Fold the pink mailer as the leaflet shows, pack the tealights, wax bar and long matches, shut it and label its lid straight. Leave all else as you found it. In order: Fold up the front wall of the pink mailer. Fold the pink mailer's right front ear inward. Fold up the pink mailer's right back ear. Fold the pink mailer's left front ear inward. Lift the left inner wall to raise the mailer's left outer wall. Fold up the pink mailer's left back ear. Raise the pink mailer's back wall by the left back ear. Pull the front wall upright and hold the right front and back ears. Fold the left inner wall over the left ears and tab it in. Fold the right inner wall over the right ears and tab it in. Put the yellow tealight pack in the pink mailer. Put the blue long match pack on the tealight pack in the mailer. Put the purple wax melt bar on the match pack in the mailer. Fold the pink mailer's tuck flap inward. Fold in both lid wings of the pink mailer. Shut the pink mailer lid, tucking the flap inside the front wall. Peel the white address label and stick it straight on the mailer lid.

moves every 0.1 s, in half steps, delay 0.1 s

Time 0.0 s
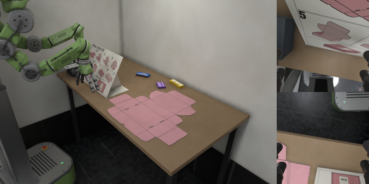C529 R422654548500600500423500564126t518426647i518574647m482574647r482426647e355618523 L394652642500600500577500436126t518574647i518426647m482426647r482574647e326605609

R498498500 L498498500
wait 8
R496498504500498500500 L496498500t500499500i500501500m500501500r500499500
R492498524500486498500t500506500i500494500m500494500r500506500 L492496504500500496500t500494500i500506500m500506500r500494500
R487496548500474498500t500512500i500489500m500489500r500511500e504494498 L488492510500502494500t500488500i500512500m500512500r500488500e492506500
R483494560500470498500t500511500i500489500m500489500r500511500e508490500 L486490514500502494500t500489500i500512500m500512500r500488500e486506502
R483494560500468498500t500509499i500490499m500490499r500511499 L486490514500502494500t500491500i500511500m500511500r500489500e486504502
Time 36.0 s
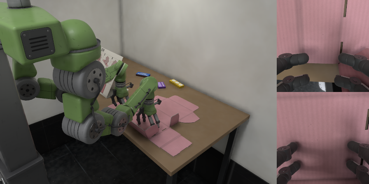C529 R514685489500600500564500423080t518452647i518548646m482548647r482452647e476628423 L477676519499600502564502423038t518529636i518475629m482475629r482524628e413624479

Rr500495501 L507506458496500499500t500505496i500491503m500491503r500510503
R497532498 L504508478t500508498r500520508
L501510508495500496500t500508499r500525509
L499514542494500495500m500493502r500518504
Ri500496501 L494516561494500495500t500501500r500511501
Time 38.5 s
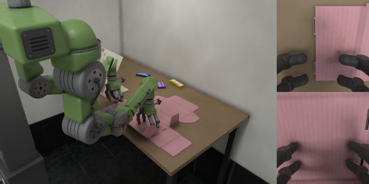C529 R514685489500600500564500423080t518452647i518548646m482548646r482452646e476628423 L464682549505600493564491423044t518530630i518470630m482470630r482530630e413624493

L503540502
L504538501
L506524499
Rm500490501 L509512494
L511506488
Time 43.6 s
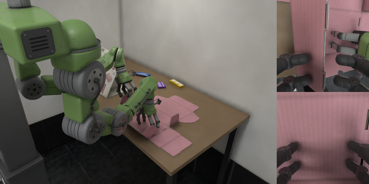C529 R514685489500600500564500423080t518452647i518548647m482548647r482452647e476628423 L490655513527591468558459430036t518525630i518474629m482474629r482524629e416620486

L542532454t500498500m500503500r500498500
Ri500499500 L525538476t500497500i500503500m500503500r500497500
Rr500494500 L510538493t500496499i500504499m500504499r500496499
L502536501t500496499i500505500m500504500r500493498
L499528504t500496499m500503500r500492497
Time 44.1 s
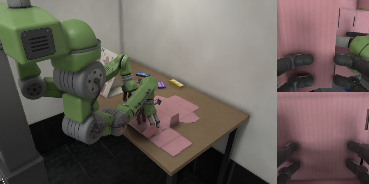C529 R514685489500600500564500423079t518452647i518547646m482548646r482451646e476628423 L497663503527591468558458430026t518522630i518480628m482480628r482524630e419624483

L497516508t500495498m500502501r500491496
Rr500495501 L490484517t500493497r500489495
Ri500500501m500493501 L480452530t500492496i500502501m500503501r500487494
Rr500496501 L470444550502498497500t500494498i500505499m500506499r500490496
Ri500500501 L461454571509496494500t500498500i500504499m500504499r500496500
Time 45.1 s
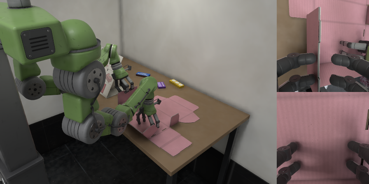C529 R514685489500600500564500423081t518452647i518548647m482549647r482453646e476628423 L485653526534591478559461429021t518519630i518482630m482481631r482519631e413621488

L504502501500500500500
Rr500494501 L503502502
hold
R502502501i500499500
hold
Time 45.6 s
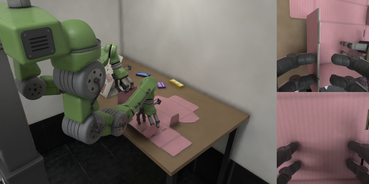C529 R514685489500600500564500423080t518452647i518548647m482547647r482452647e476628423 L485653526534591478559461429022t518519631i518481630m482481631r482519631e413621488

Rm500497500
Rm500502500r500501500
Ri500501500m500504500
R496506495m500505500r500502499 L496498499
R496520489m500505500r500502499 L487500518504498498500
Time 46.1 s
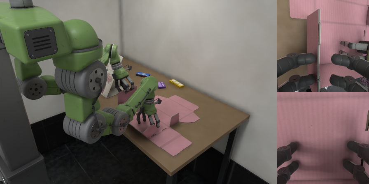C529 R514685490500600500564500423080t518452647i518548647m482543647r482449647e476628423 L485653526534591478559461429022t518519631i518481630m482481631r482519631e413621488

R494530485m500506500r500502499 L477498540507498498500t500502500i500498500m500498500r500502500
R494532485500500500500r500503500 L480484560509498502500
Rm500507501r500504501 L497474570510500507500i500498500
Rm500508501r500505501 L535480567508500509500
Rm500508501 L568492559507500510500
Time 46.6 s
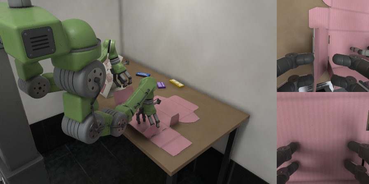C529 R514685490502600501564500423080t518452647i518548646m482544646r482449646e475629422 L482649541533593484560467428026t518521631i518479631m482479631r482520631e414617493

Rm500509501r500505501 L579498555510500510500
Rm500509501r500506502 L579504552511500508500
Rm500510501 L573526543511500508500
Ri500499500 L560548530510500510500
Rm500511502r500507502 L538574513510500510500
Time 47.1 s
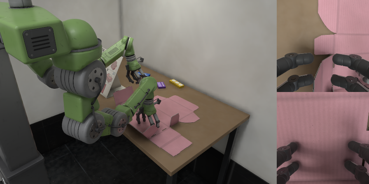C529 R514685490501600501564500423081t518452647i518549646m482545646r482450646e475629422 L502653555523597491563478425026t518521631i518479631m482479631r482521631e432606507

Rm500512502 L518590499511500508500
L510598490511500508500
R496532482m500513501r500508501 L509586492510500507500
Rm500513501 L506552492
Rm500514501r500508501 L502518494503500500500
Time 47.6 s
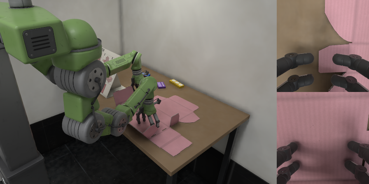C529 R514685490501600501564500423080t518452647i518548646m482545646r482451647e476629422 L505675556514599498564489424026t518521631i518479631m482479631r482521631e438610506

hold
Rm500515501 L502500497
Rr500508501
Rm500516500
Rr500509501
Rm500517500
L501496496
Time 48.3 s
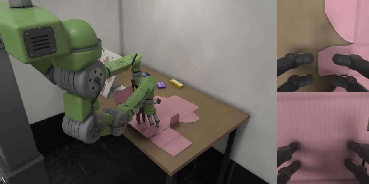C529 R514685490501600501564500423080t518452647i518548646m482546647r482451647e476629423 L506676556515599499564489424026t518521631i518479631m482479631r482521631e438611506

Rm500517500 L500496493
hold
Rm500518499
hold
hold
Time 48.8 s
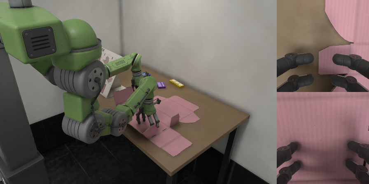C529 R514685490501600501564500423080t518452647i518548646m482548647r482453647e476629422 L505676555515599499564489424026t518521631i518479631m482479631r482521631e438611505

L505540494
L504576491
L504564491
Rm500515500r500506501 L506530495
L509510492
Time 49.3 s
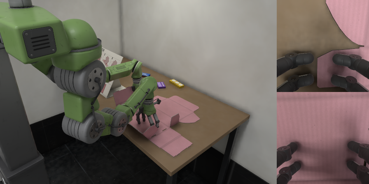C529 R513685490500600501563500423080t518452647i518548646m482549646r482453646e476629422 L506687554515599498564489424026t518521631i518479631m482479631r482521631e439613505

Rm500514500 L512502484
Rr500505501 L513500482
L511500486
Rm500512500 L507498490m500502500
Rr500503502 L505496494m500504499
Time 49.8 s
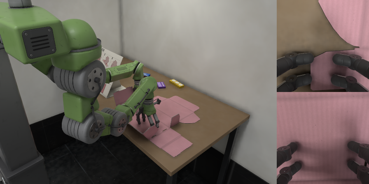C529 R513685490501600501563500422080t518452647i518548646m482551646r482454646e476629422 L508688551515599499564490423026t518521631i518479631m482475631r482521631e440613504

Rm500511500 L504490495m500506499
Rr500502502 L504482495m500507498
Rm500510500r500501502 L506474492m500508498
Rm500509500 L508468489m500508497
Rr500500501 L514462485m500509497
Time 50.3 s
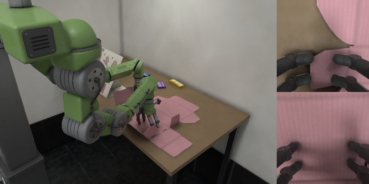C529 R513685490500600501563500422080t518452647i518548646m482551646r482455647e476629422 L509683551515599499563490423026t518521631i518479631m482475632r482521631e440613504

Rm500508500r500499501 L518460479m500510496
L526460469m500510496
Rm500507501r500498501 L532466461m500510496
L538476453m500509497
Rm500506501r500497501 L540490450
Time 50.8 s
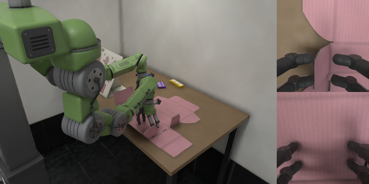C529 R514685489500600501563500422080t518452647i518548646m482550646r482454647e476629422 L514672544515599499563490423026t518521631i518479631m482482628r482521631e442611501

L539506452497498498500m500503501
Rm500506501 L537518455494498495500m500499503
Rr500498501 L533528460495500496500m500496505
L533536460m500493506
Rr500498501 L529540464m500493504
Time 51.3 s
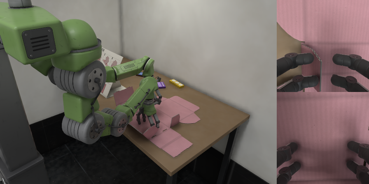C529 R514685489501600500563500422080t518452647i518548646m482549646r482453646e476629422 L524675532517599496564486424026t518521631i518479631m482485629r482521631e447610497

Rm500506501 L524538471m500494502
Rr500497501 L516536479
L511528488m500497501
Rr500497502 L506516495m500498501
Rm500505501 L501504498
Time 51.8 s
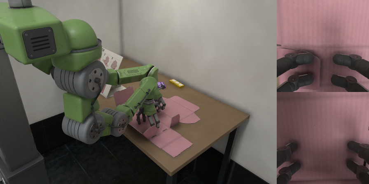C529 R514685489501600500563500422080t518452647i518548646m482549646r482453646e476629422 L529684527517599496564486424026t518521631i518479631m482478632r482521631e451609495

L494484508m500499500
Rr500496501 L486466519
L477462528m500500499
L473466532
L471472536
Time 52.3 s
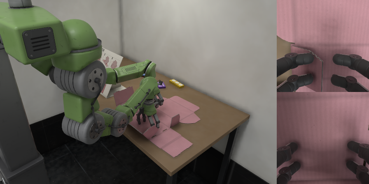C529 R514685489500600501563500422080t518452647i518548646m482549646r482452647e476629422 L525678531517598496563486424026t518521631i518479631m482478631r482521631e448611495

L472482537m500501500
L483506535505500506500
Rm500505501r500496501 L496526535512500511500
L501536536515500514500
L500536533514500511500
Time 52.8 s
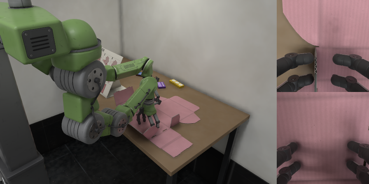C529 R514685489500600501563500422080t518452647i518548646m482549646r482453647e476629422 L520678541512599502564493423026t518521631i518479631m482479631r482521631e447609499

L501520518508500506500
Rm500504502 L501506506503500502500
hold
Ri500501501r500495501
hold
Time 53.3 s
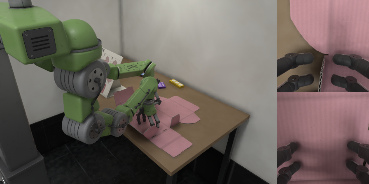C529 R514685489501600500563500422080t518452647i518548646m482548647r482452647e476629422 L520682545508599507564500423026t518521631i518479631m482479631r482521631e451605501

hold
L500502500
L499502502
Ri500500499m500504501
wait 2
R496536489 Lt500495500i500505500m500506500r500495500
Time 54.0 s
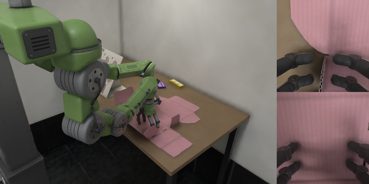C529 R514685489501600500563500422080t518452647i518548646m482548647r482452647e476629422 L520682545508599507564500423026t518521631i518479631m482479631r482521631e451605501

R496538489
R496542489 Li500505500r500495500
R496544489 Lt500497500i500505500m500506500r500495500
R496546489 L502502497t500497500i500505500m500506500r500495500
R497550488i500500501r500494501 L503502492i500505500m500506500r500495500
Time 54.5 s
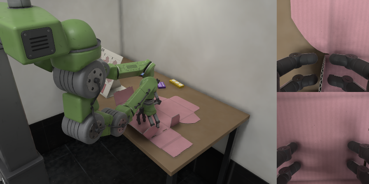C529 R514685489500600501563500422080t518452647i518548646m482549646r482453646e476629423 L520682545508599507564500423014t518516631i518485631m482486631r482514631e451605501

Rm500502502 L500502490t500497500i500505500m500506500r500495500
L496502492t500496500i500505500m500506500r500495500
Rr500493502 L495504496t500496500i500505500m500506499r500495500
Rm500501502 L497504498500500500500t500496500i500505500m500501499r500495500
L498498496502500497500t500495500i500504500r500500499
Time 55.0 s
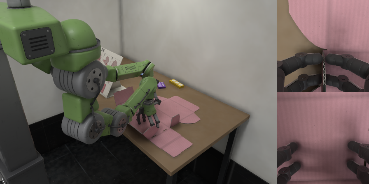C529 R514685489501600500563500422080t518452647i518548646m482549646r482453646e476629423 L519682543509599507564500423002t518510631i518492631m482493632r482509632e449608499

Ri500499501 L495490494505500494500t500495500i500500499
L489482492508500493500t500496496i500508494m500510494r500491494
Rr500492502 L487478488510500490500t500491492i500517488m500518488r500482489
Rm500500503 L482476484511500486500t500488488i500523482m500524482r500478484
L477472480512500484500t500488491i500522484m500522483
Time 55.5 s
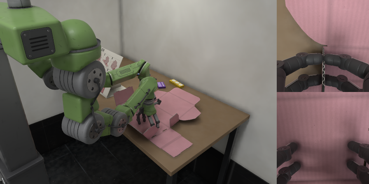C529 R514685489501600501563500422080t518452647i518548646m482549646r482453646e476629423 L516678540516598514564500423000t518507630i518493630m482493631r482507631e441616494

L472472474514502485500
L470472470514502485500m500522482r500478482
R498550489r500491502 L468478466512500484500r500477481
Rm500499502 L467484465512500484500
Ri500499501 L467492465512502484500
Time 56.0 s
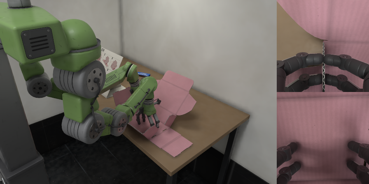C529 R513685489500600500564500423080t518452647i518548647m482550647r482453646e476629423 L507672534532591527564500424000t518507630i518493630m482494632r482508632e424630482

Rr500490502 L468496466511502486500i500521486r500477480
Rm500498502 L473502467510502487500
Rr500491501 L477506470510502490500
L482508474508502493500t501489492m500522481r500476479
Rm500497502r500494501 L488508479504502495500
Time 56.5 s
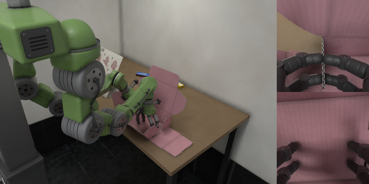C529 R513685489500600500564500423080t518452647i518548647m482550647r482449647e476629423 L499673528544581538565500424000t518507630i518493631m482494632r482508633e406638471

Rr500496501
Rm500496502 L501504488
Rr500497501
Rr500498502 Lt499490493r500476477
Rm500495502r500499502 L503502490
Rr500500502 L494502485498498503500m500523480r500475477
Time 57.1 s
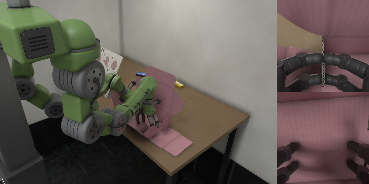C529 R513685489501600500564500423080t518452647i518548647m482550647r482448646e476629423 L498673527546579539565500424000t518507630i518493631m482494632r482508633e402639469

R501544488m500494501 L483502482498494503500
R502518487r500502501 L486502485499496504500t500488490i500523483m500522480r500477480
R504484488504500498500t500502500i500498500m500496501r500502501
R502454491511500488500t500507496i500493494m500493498r500509500
R499428492518500479500t500510491i500489489m500490490r500510498
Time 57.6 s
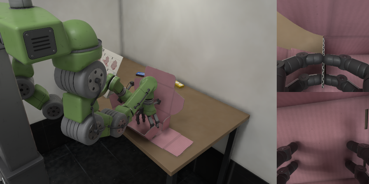C529 R514682488502600501564500423077t518453647i518546647m482546648r482448647e475629421 L495673525544580541568500427000t518507630i518493631m482493632r482507632e399640468

R494424488521498476500t500509491i500488485m500489487r500510496 L496504495499500502500
R498426486521498476500t500508490i500489489m500489486r500511489 L498504496r500478482
R509438482521498476500t500510491i500490493m500490491r500512485
R520452473521496476500t500508494i500490498m500490496r500511488
R535472461521496476500i500494499m500491498r500510493
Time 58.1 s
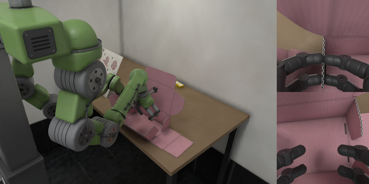C529 R515663484524595521566501425043t518469632i518528631m482529631r482467635e467630409 L495673524544580540568500427000t518507630i518493631m482493631r482507632e400640468

R543488453521498476500t500502500i500495500m500494500r500510498
R547504451521498476500t500503500i500495500m500495500r500506500
R547512455520498477500t500506500m500496500r500505500
R528510473511498486500t500506500r500505500
R509504492
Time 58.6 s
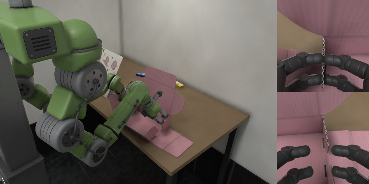C529 R527662473541582539568501427028t518476631i518520631m482520631r482478631e458635392 L495673524544580540568500427000t518507630i518493631m482493631r482507631e400639468

Rt500503500 Lm500523482r500478483
Rt500500499i500497499m500497499r500502499
R498500499t500503498i500494497m500494497r500506497
Rt500500499i500499500m500499500r500501500
R500498497t500502501i500502501m500502501r500499501
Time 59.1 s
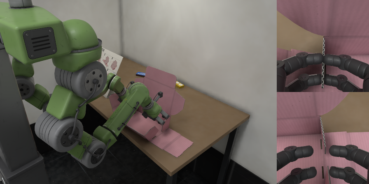C529 R528662473542582539568500427020t518480630i518516629m482516629r482484629e457636391 L495673525544580540568500427000t518507630i518493631m482493631r482507631e400639468

R499498494t500501501
hold
Rr500499500
R498500499
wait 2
L496506495
L492506491
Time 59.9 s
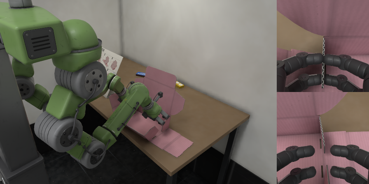C529 R528662472542582539568500427021t518481631i518519631m482519631r482481631e457636391 L495673525544580540568500427000t518507630i518493631m482493631r482507631e400639468

L488508489500498500500
L487508488
L487508488
L488510489499498502500t501487490i500522482m500522483r500478484
L490510493
